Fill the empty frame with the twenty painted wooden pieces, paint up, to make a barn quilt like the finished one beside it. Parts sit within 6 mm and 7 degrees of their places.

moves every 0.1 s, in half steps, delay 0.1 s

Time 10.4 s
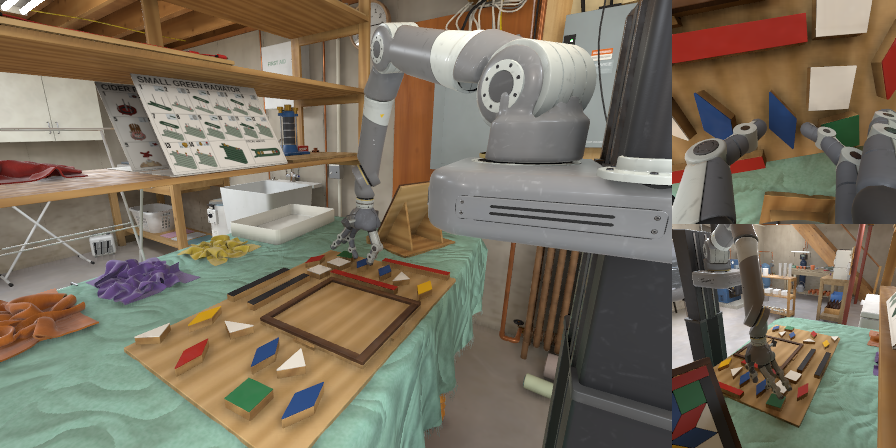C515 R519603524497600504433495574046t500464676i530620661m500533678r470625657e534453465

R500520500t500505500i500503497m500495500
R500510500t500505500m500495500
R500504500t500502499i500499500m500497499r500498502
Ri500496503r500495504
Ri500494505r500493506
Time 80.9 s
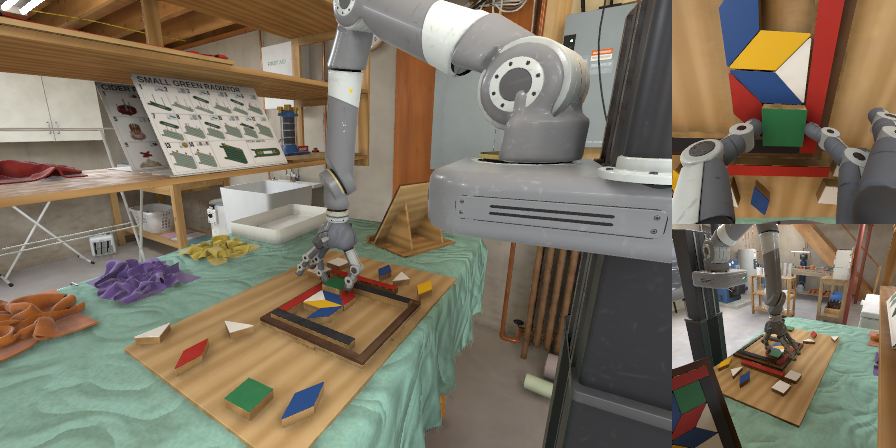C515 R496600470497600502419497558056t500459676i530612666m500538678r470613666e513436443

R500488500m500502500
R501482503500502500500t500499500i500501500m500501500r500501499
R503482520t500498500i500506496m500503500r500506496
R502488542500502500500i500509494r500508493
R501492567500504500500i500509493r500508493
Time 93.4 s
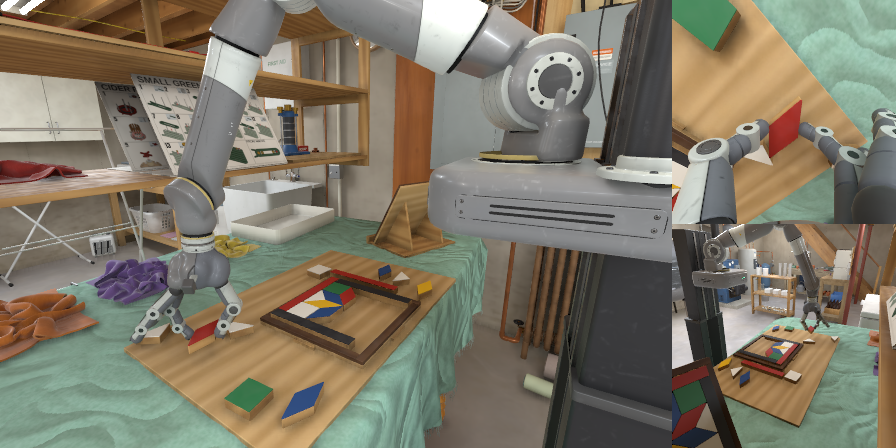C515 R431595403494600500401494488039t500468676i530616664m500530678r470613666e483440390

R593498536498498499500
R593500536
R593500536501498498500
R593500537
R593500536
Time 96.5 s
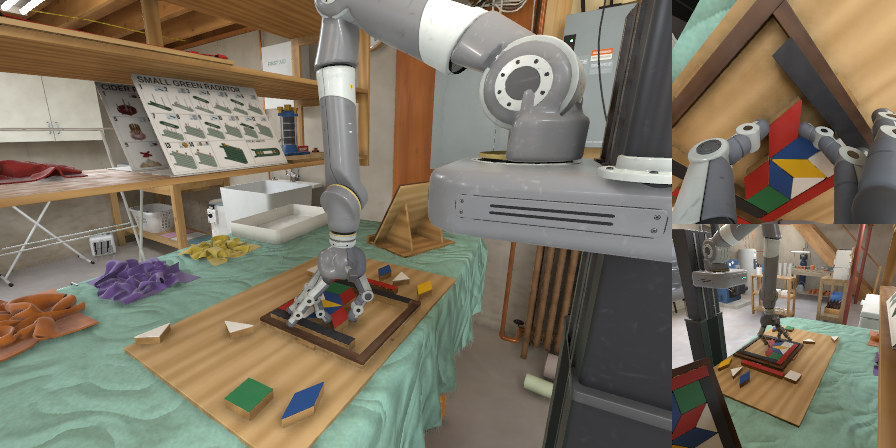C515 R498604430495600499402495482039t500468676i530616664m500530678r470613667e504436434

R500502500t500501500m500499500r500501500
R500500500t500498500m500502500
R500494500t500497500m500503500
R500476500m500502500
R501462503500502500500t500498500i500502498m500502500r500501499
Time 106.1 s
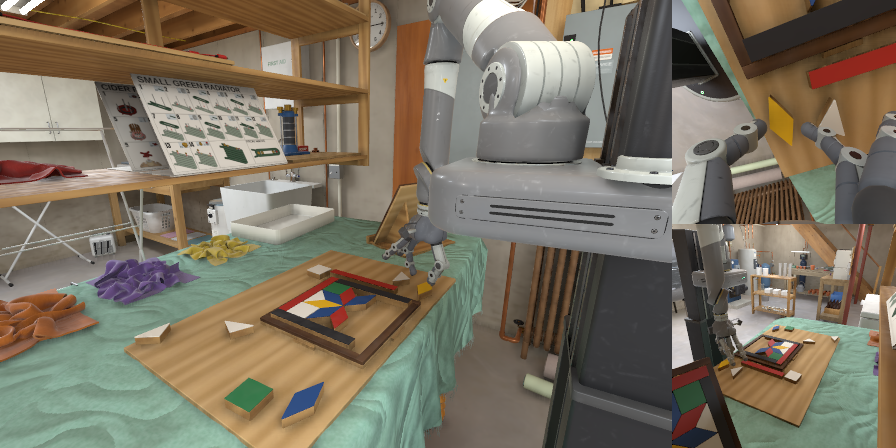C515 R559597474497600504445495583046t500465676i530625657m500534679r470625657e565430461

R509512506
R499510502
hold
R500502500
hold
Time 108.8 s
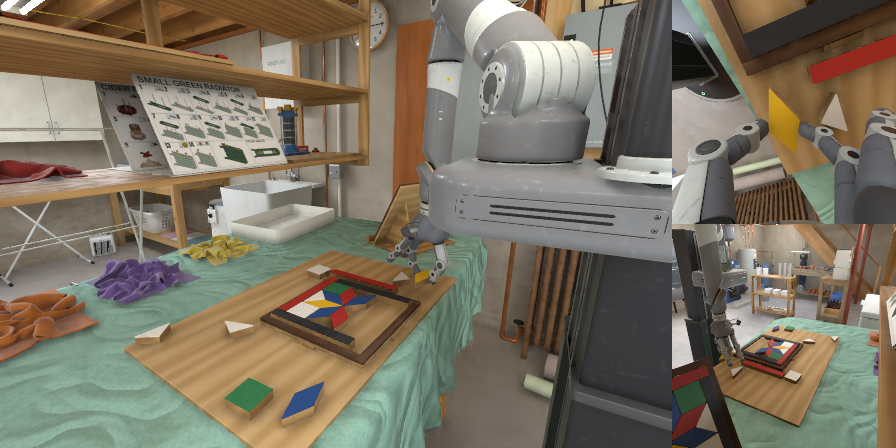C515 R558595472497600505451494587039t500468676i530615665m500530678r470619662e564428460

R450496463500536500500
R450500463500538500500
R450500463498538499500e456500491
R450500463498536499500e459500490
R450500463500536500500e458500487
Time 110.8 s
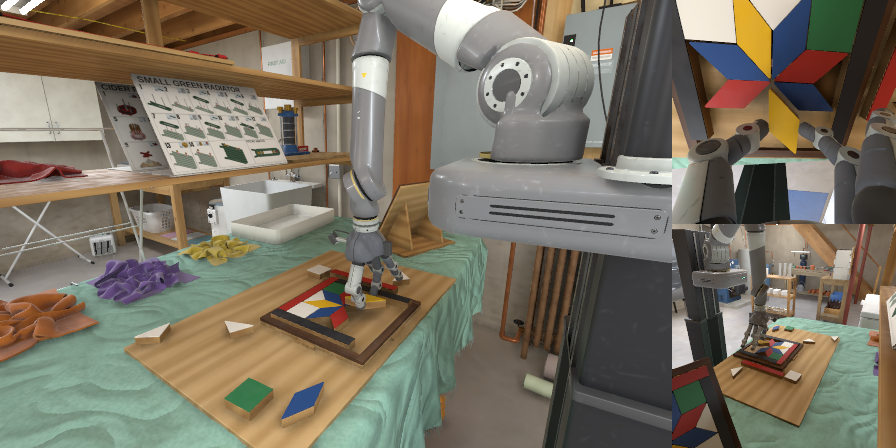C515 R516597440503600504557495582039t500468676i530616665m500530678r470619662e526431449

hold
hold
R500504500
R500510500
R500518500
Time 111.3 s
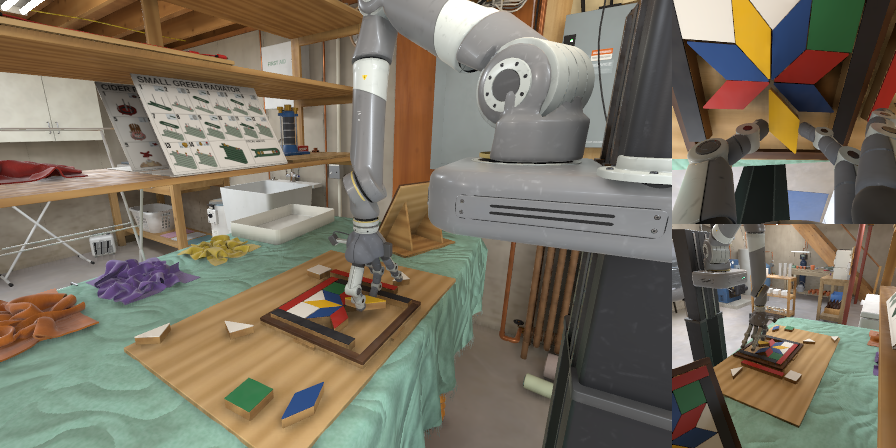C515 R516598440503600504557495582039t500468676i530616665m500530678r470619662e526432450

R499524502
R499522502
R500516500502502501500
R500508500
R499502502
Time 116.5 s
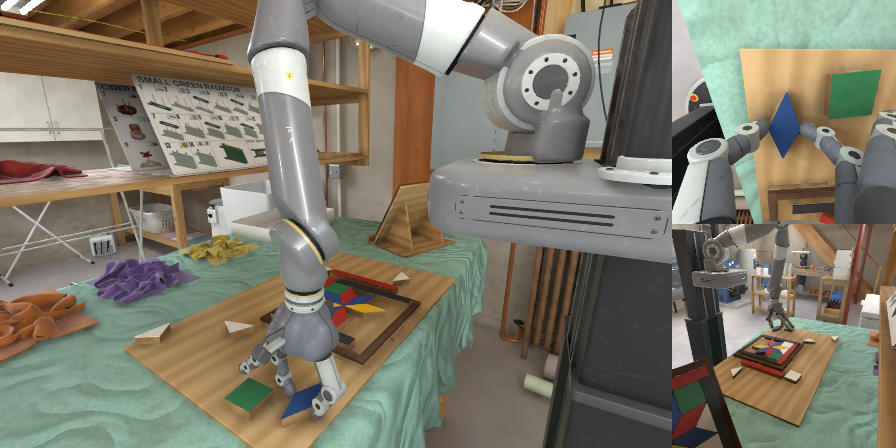C515 R483606368495600503422494562042t500467676i530621660m500532678r470624657e483442393

Ri500499500r500494505
Rr500495504
hold
hold
R500478500i500505496r500498501
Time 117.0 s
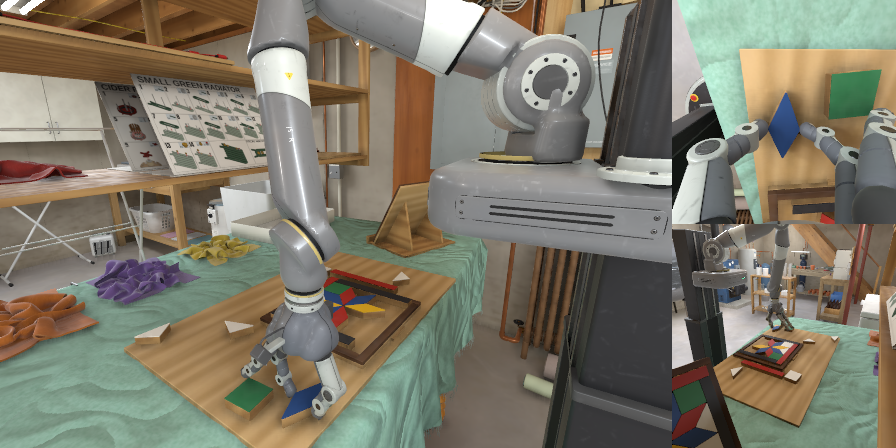C515 R483606368495600503422494562042t500466676i530615665m500532678r470617663e483442393

R501456503500498500500
R506450513500492500500
R514454525501484498500e532450500
R520468542501476498500e527464524
R526480554500470500500e521478543
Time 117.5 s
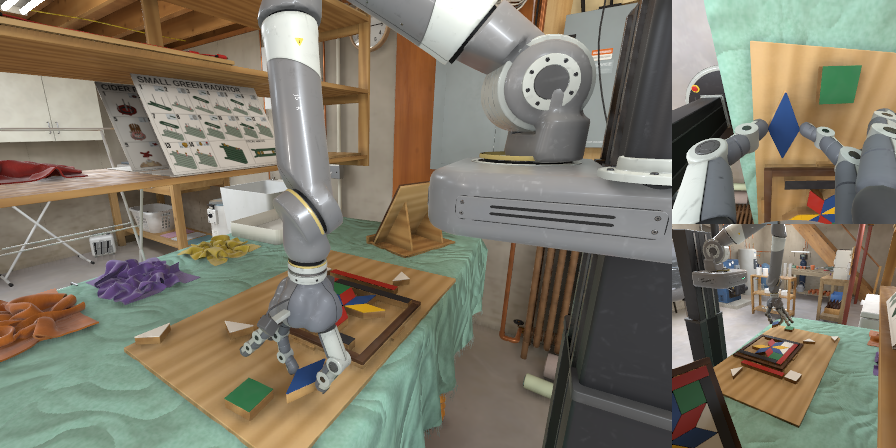C515 R485595374495600503415494553042t500466676i530617664m500532678r470615664e491429393

R529492557500466500500e517490554
R529498557500468500500
R526500558500468500500
R526500558500466500500
R529500557501466498500
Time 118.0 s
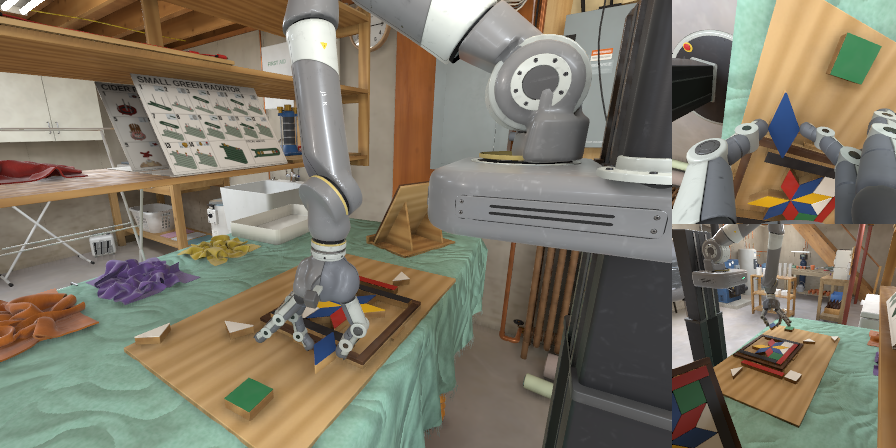C515 R492594388494600501404494526042t500466676i530617664m500532678r470615664e495428406

R529500557501468498500
R529500557500468500500
R529500557500468500500
R528500559500468500500
R526500558500468500500
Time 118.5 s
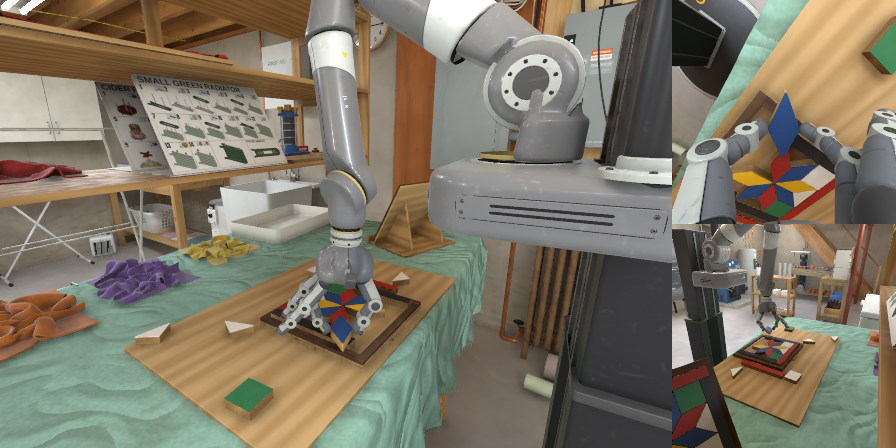C515 R500594404495600500400495494042t500466676i530617664m500532678r470615664e501427419

R527500556500468500500
R527500556500468500500
R526500558502466501500
R525502555500468500500
R524506548501472498500
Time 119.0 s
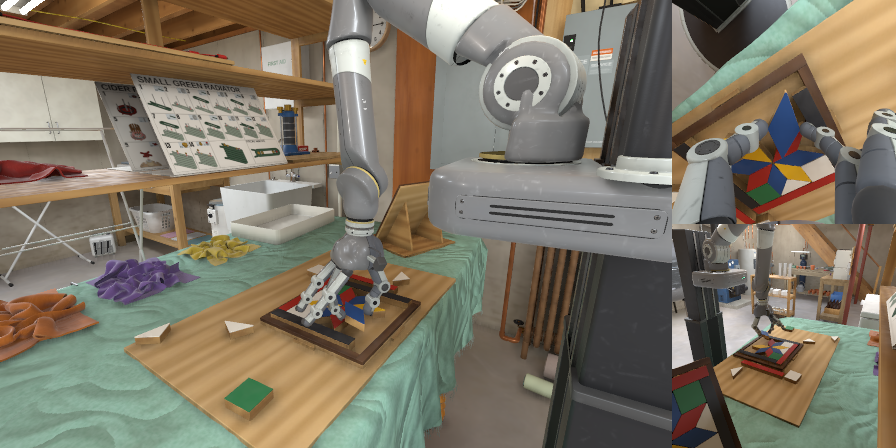C515 R508594420494600498408494462042t500466676i530617664m500532678r470615664e510426431

R519506538501478498500
R511506526500486500500
R507508514500492500500
R504510506
R499510502
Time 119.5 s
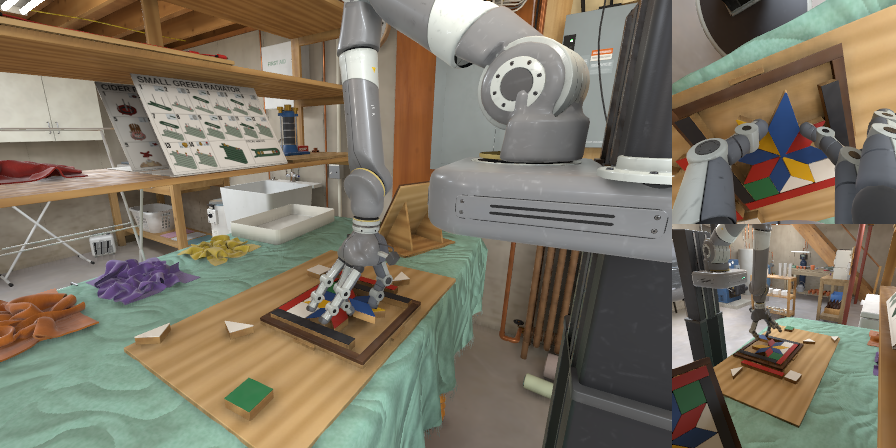C515 R512596428495600497415494448042t500466676i530617664m500532678r470615664e514428437

R500508500
R500506500
R500504500
hold
hold
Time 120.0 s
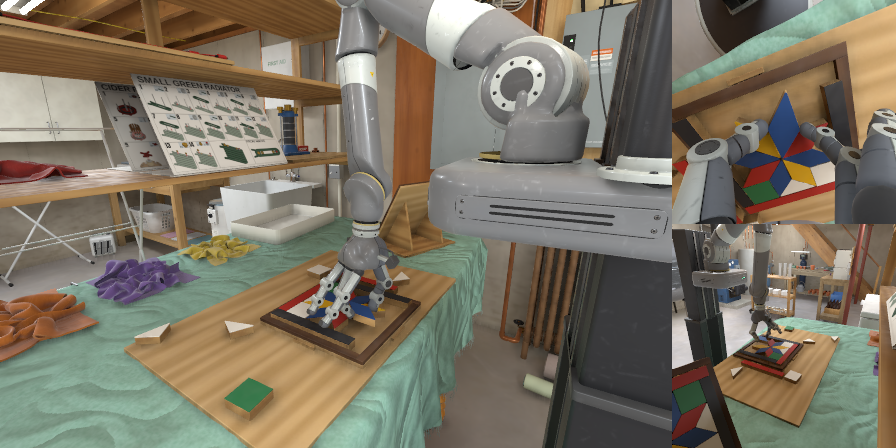C515 R511598428495600497415495448042t500466676i530617664m500532678r470615664e513430438

hold
R500504500
R500508500
R500518500e497520514
R500524500
R500522500
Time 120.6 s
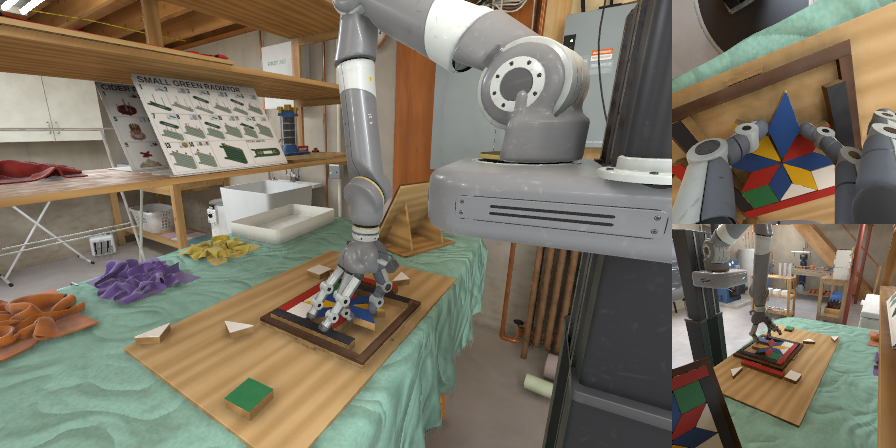C515 R511601428496600497415495448042t500466676i530617664m500532678r470615664e512432440

R500516500
R501508498
R500502500
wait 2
R500500500i500502498m500498500
R500502500i500501499m500499500
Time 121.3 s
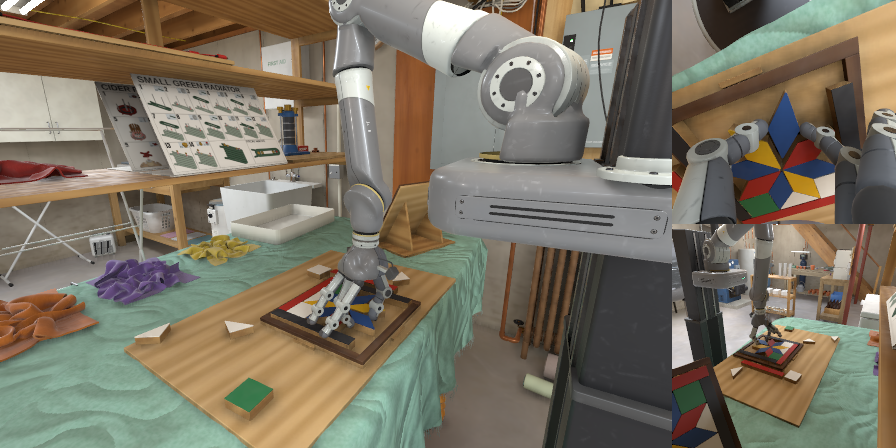C515 R511604428495600497415494448042t500466676i530617664m500532678r470615664e511437442

R500500500t500499500i500501500m500501500
R500496500t500497500m500502500
Rm500502500
Ri500501499
Ri500504497r500504497
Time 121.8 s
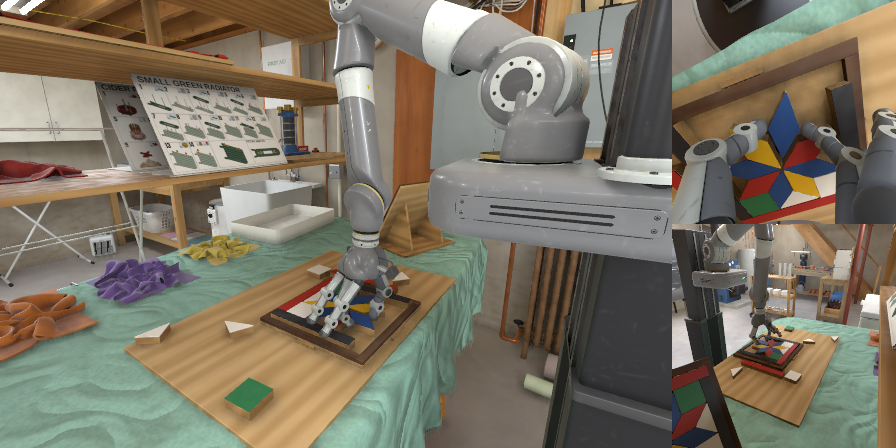C515 R511603428495600497415494448047t500464676i530617664m500534678r470615664e511436442

Ri500506495r500507495
R500498500i500506495r500507495
R500490500r500506496e500490500
R500474500i500503497e499474502
R500462500e499462502
R500462500i500502498r500501499e499462502
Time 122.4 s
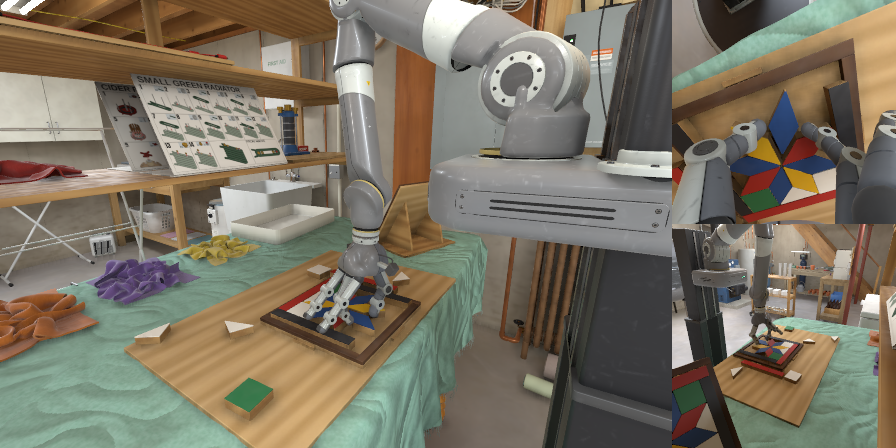C515 R511600428495600497415494448047t500463676i530623659m500534678r470624658e511433441

R500470500i500504496e499470502
R500484500
hold
hold
Ri500505496
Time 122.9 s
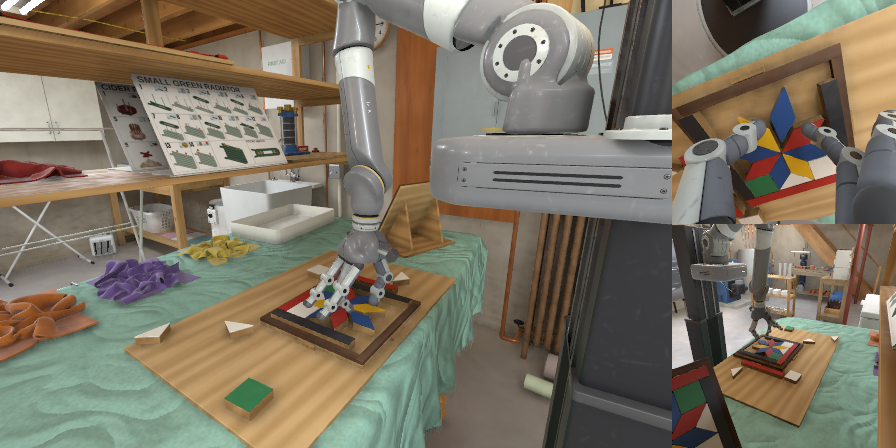C515 R511594428495600497415494448047t500463676i530622660m500534678r470623659e511427442

hold
R503500499i500503497
R517504490503500497500
R539512477505500493500
R554516468506500491500
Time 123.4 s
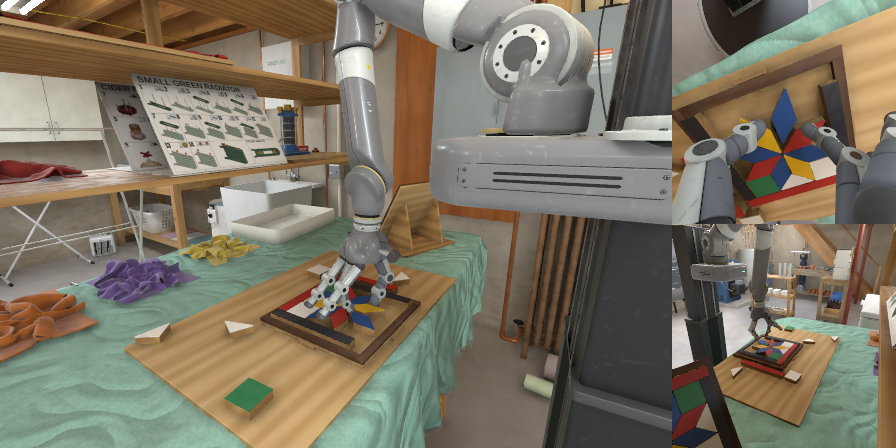C515 R513594427496600498415496448047t500463676i530625656m500534678r470623659e510427441

R562518465508500490500
R551514471506498491500
R531510482505500493500
R514512493
R505518498
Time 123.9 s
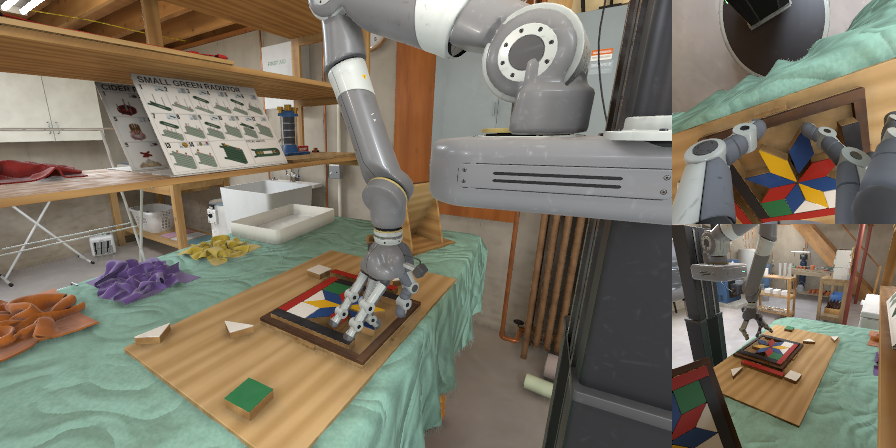C515 R526598419504600503415505448047t500463676i530625656m500534678r470623659e500435436

R500516500
R496508505
R494502509
R494500510
R493500512
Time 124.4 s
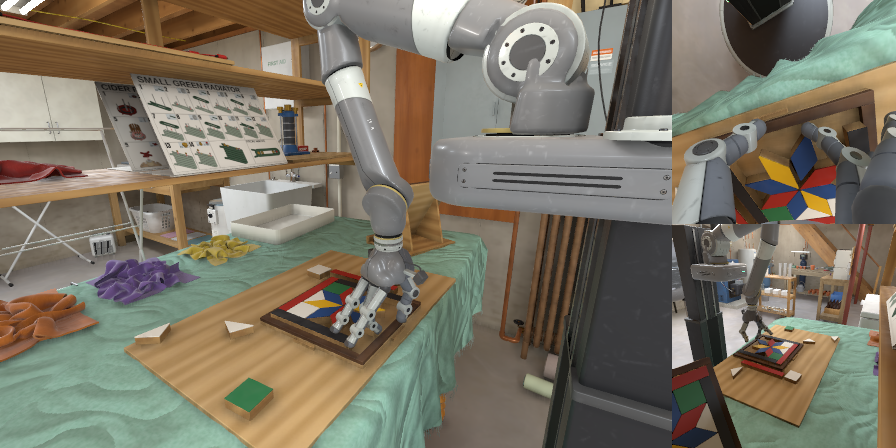C515 R526602420504600503415505448047t500463676i530625656m500534678r470623659e499439436

R492500514
R490500513
R493498512
R494498509
R495500507
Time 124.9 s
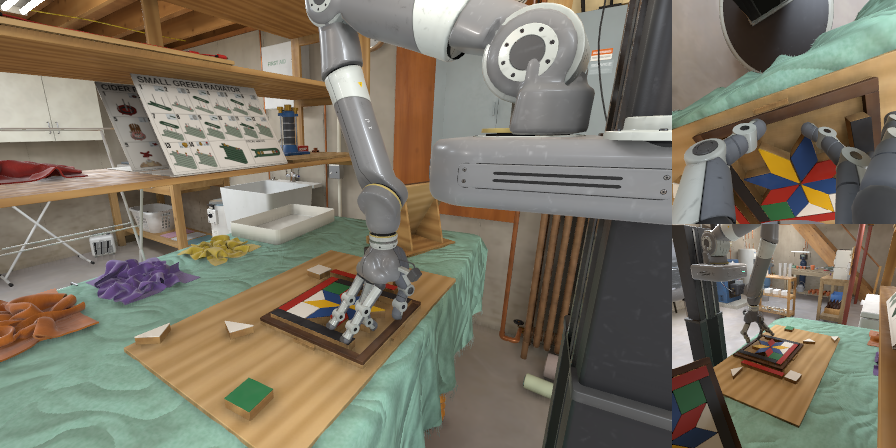C515 R524602424504600503415505448047t500463676i530625656m500534678r470623659e500437437

hold
R499500502
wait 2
R501498498
R501494496
R501484498
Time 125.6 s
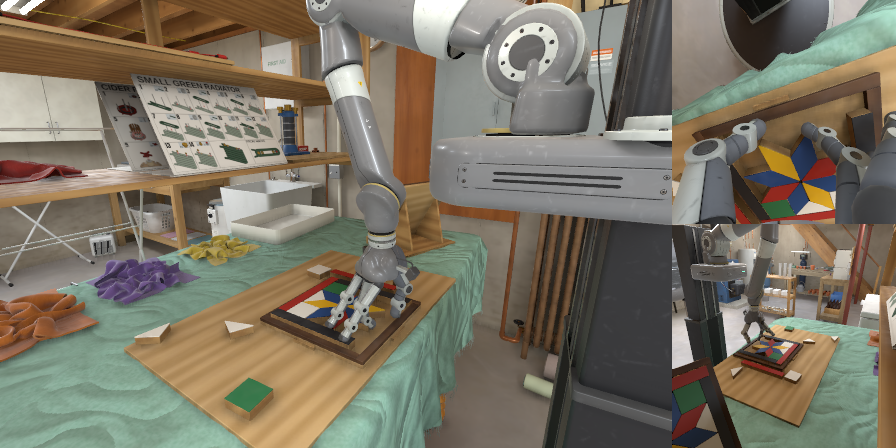C515 R524601424504600503415505448047t500463676i530625656m500534678r470623659e500436437

R496474499t500501500
R479474498498506499500
R455482499497512501500
R425488498499520502500
R406492497499528502500
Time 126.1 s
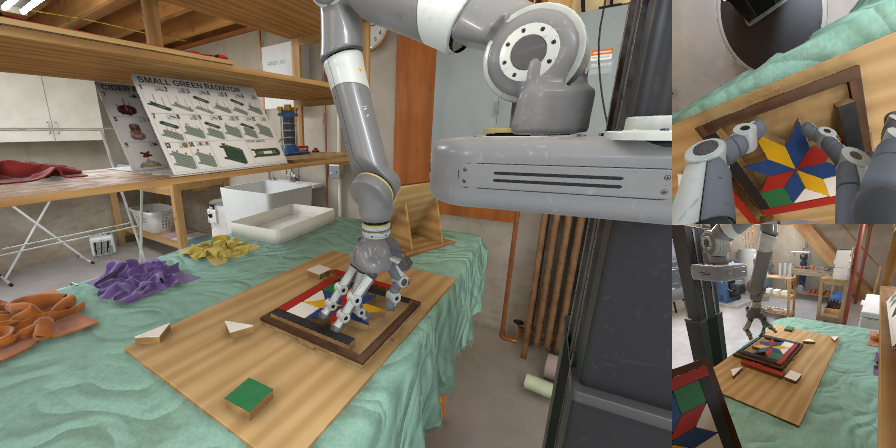C515 R517596424504600502411504454047t500464676i530625656m500534678r470623659e500428430

R396496497499528502500
R396500497499528502500
R398500497499530502500
R399500498499530502500
R398500496499528502500
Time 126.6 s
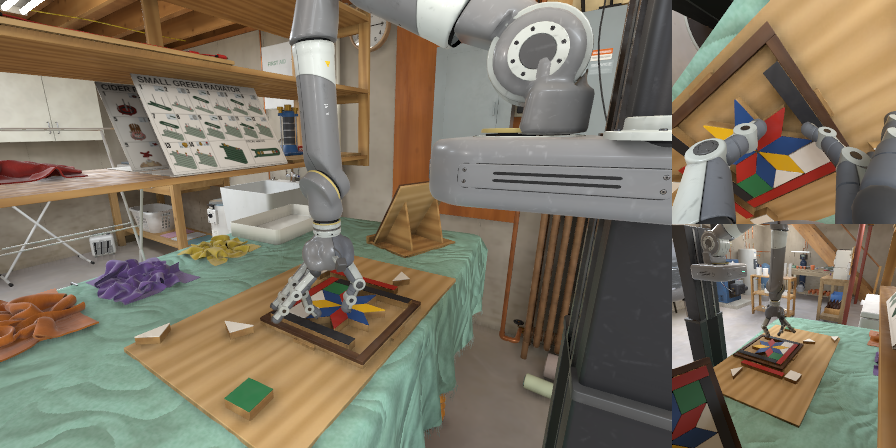C515 R488595423503600501402503481047t500464676i530625656m500534678r470623659e492428415

R398500496501528503500
R398500497500528504500e467520437
R398500497500528504500e469524438
R398500497501528503500
R398500497501528503500
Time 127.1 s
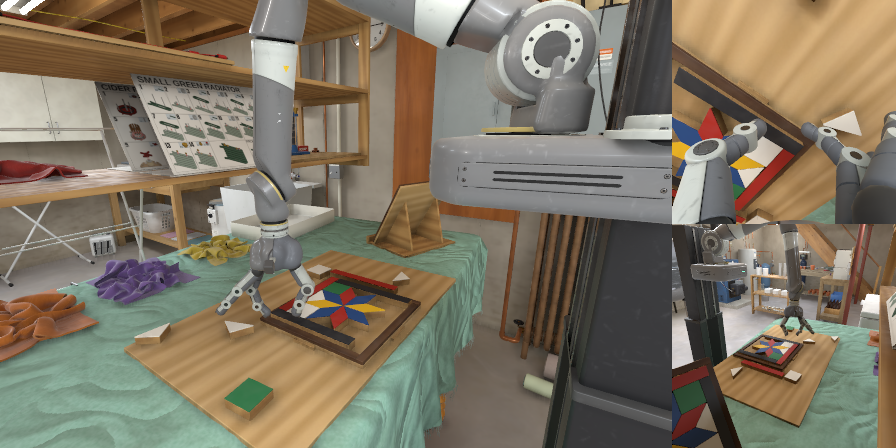C515 R459595422501600500400501509047t500464676i530625656m500534678r470623659e483434397

R398500496500528504500
R398500496500528504500
R398498497501528503500
R398500497501528503500
R398500496500528504500
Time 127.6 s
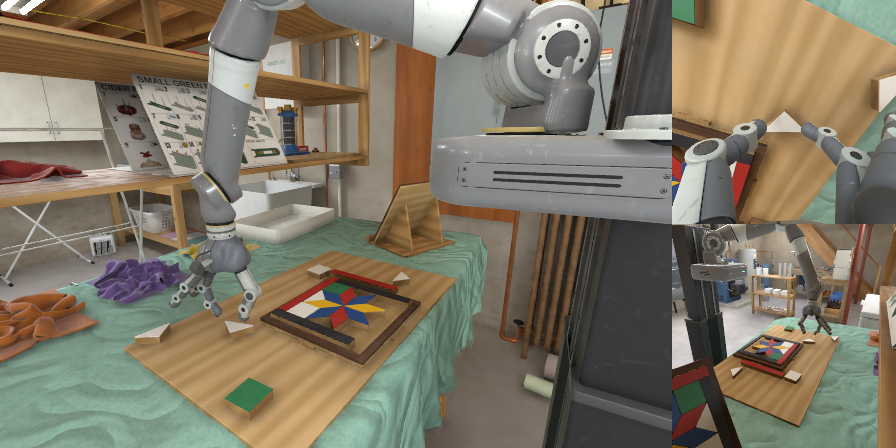C515 R430595421500600501407500536047t500464676i530625656m500534678r470623659e476448384

R398500497502528505500
R397502499503528503500
R400506496501528503500
R413510497500524504500
R429512499502520505500
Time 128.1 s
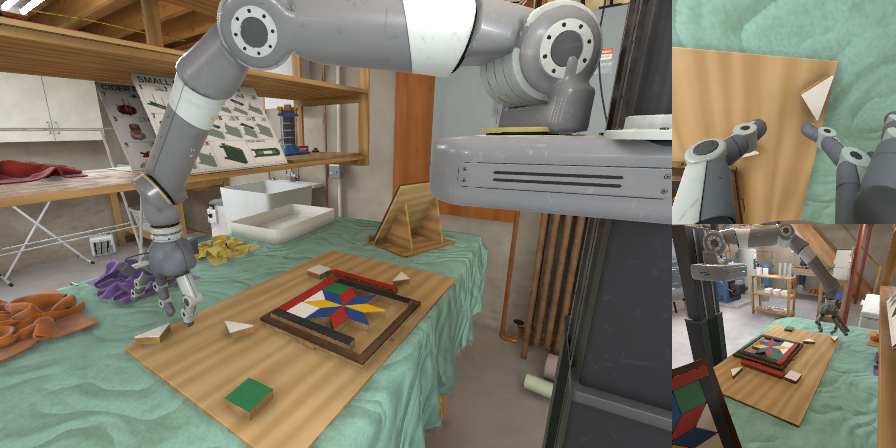C515 R405596420499600502419498558047t500464676i530625656m500534678r470623659e473465381

R454514501501514503500
R472516500
R488514502501502503500
R497510503
hold
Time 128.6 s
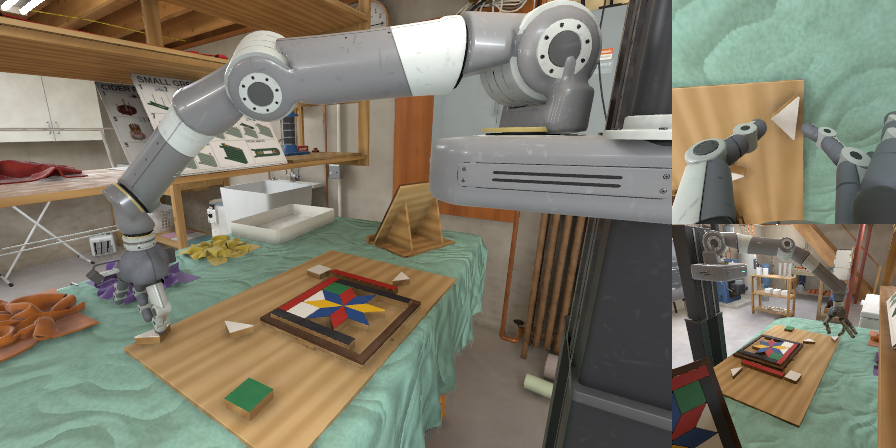C515 R393599420498600503426497567047t500464676i530625656m500534678r470623659e472479384

R500502500499500502500
hold
hold
R500514500
R498528499t500504500m500495500
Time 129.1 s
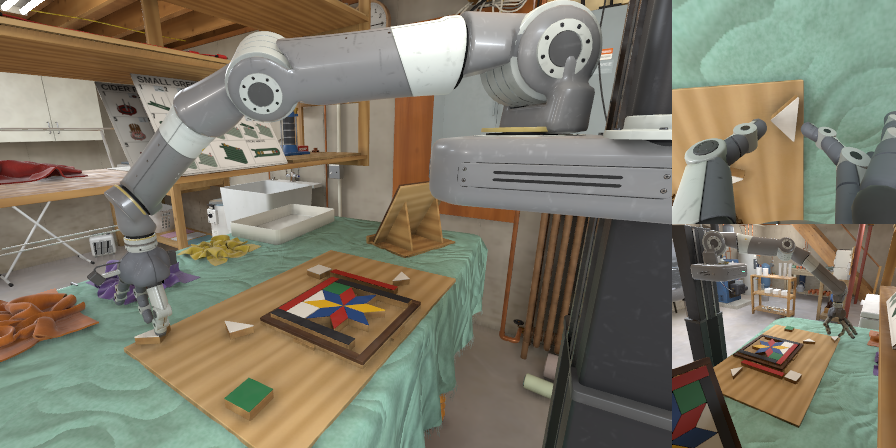C515 R393600420497600503426496567047t500464676i530625656m500534678r470623659e472479384

R500530500t500505500
R499520502t500505500m500495500
R499510502t500505500m500495500
Rt500501500i500499501m500498500
Rt500502499i500496503m500496499r500499500
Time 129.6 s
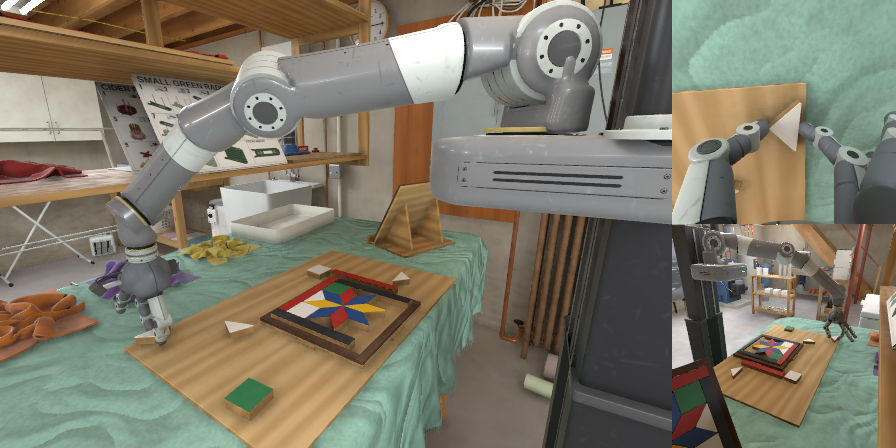C515 R393606420497600503426496567038t500468676i530625656m500530678r470623659e473485386

Ri500494505r500498501
Ri500493505r500498501
Ri500495504m500497499r500501499
hold
hold
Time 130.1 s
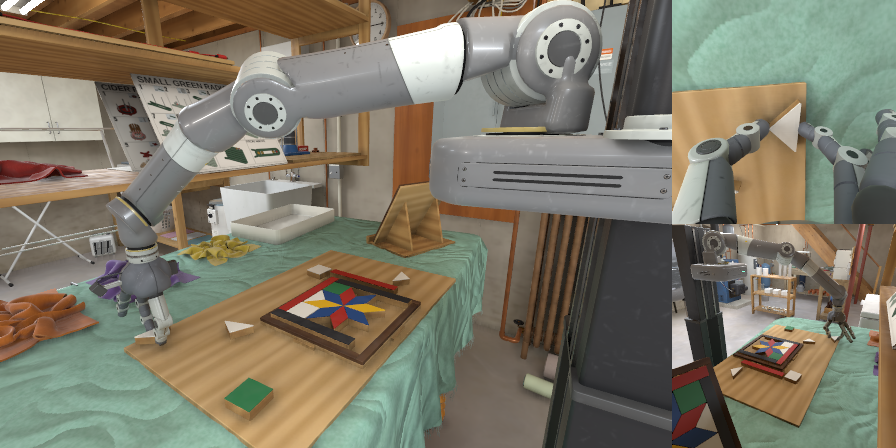C515 R393606420497600503426496567038t500468676i530618662m500529678r470616665e473485386

R500476500i500498502r500504497
R504454501
R521448506500508500500e494436476
R544456514500516500500e497430471
R566466522500522500500
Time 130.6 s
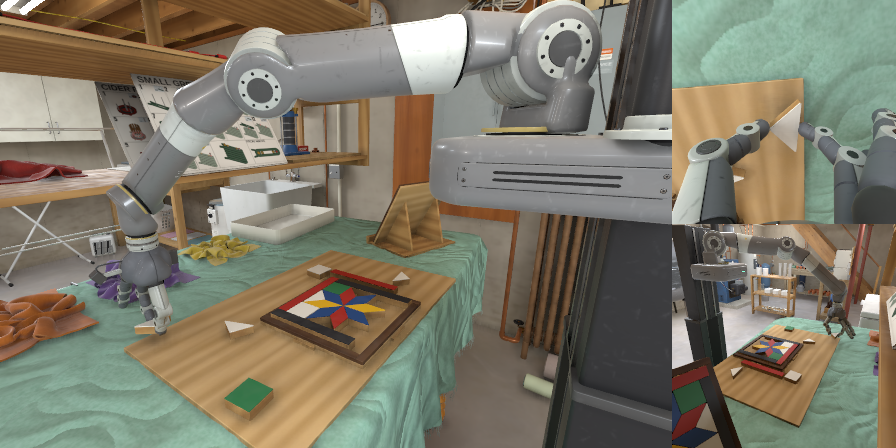C515 R396598421497600503429496570038t500468676i530616664m500529678r470619662e472472381

R587480531500528500500
R595492532499532497500
R595496532499534497500
R594500534501534498500
R594500534501532498500
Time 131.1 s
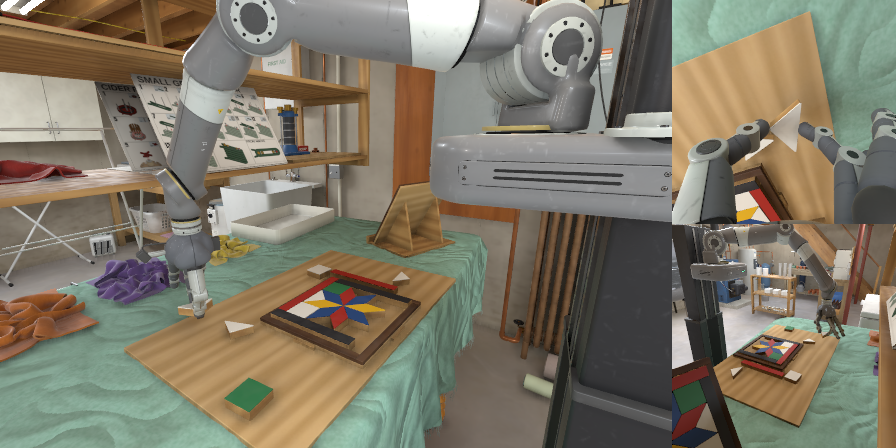C515 R420594429497600504452496588038t500468676i530615665m500529678r470620662e475454380

R594500534499532497500
R595500532499532497500e509470515
R595500532501532498500e510472517
R595500532500532500500e511470526
R594500534500532500500
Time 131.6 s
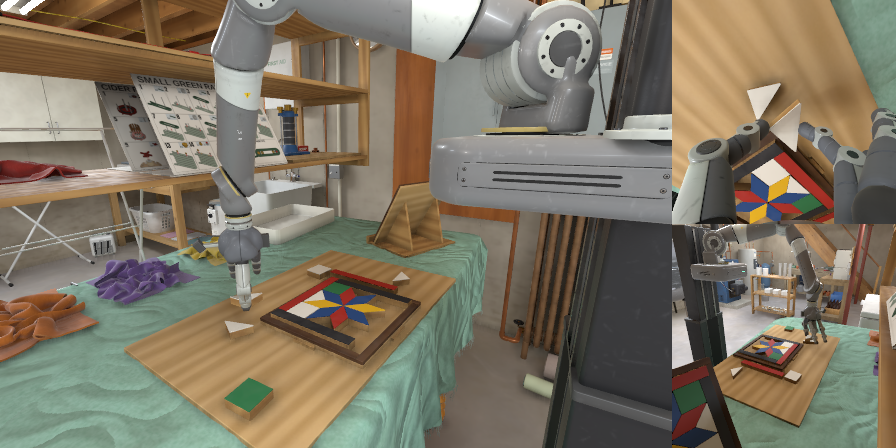C515 R447594438499600504482496598038t500468676i530615665m500529678r470620662e478444386

R593500536501532498500
R593500531499532497500
R593500531498532499500
R595500532500532500500
R596500534501532498500
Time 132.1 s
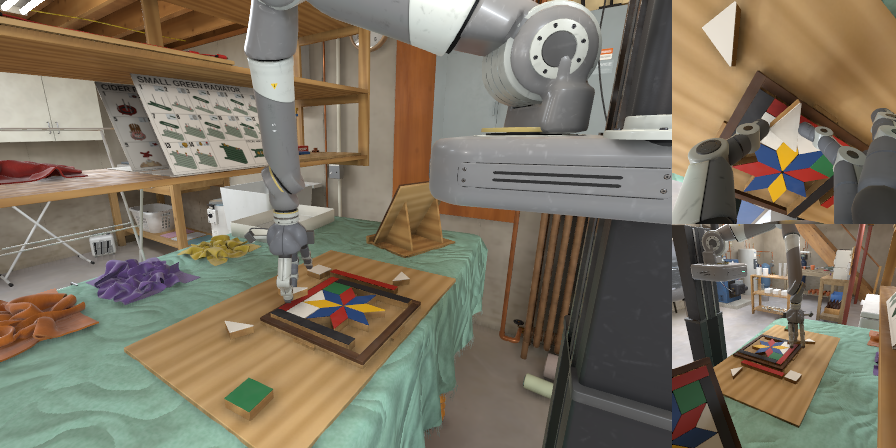C515 R473594447500600504513496599038t500468676i530615665m500529678r470620662e482437399

R595500532499532497500e519490555
R592500533500532500500e521490556
R594500534500532500500
R593502531501532498500
R579506528501528498500
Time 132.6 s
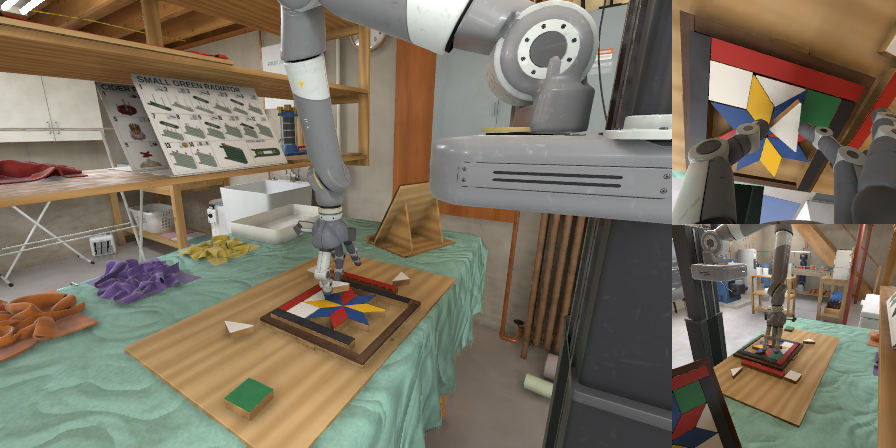C515 R500594457502600504543496590038t500468676i530615665m500529678r470620662e488435416

R565508522500522500500
R544508513500514500500
R525506508501508498500
R509508504
R502510501
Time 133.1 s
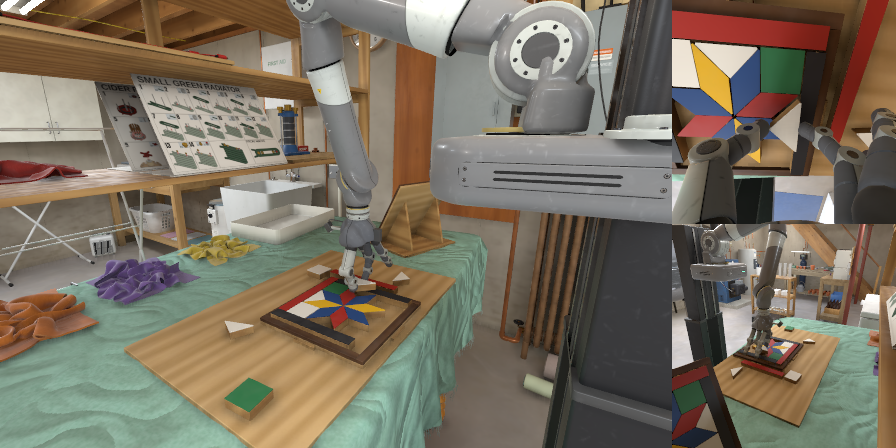C515 R513596461503600503557496582038t500468676i530615665m500529678r470620662e491436423

R500510500500500500500
R500506500
hold
hold
R500500500
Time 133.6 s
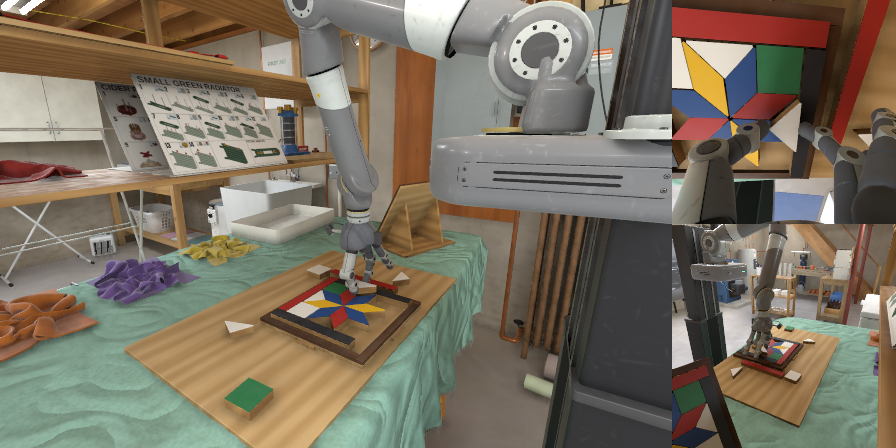C515 R513597461503600504557495582038t500468676i530615665m500529678r470620662e490438424

hold
hold
R500502500500502500500
R500504500
R499506502499502502500
R499506502
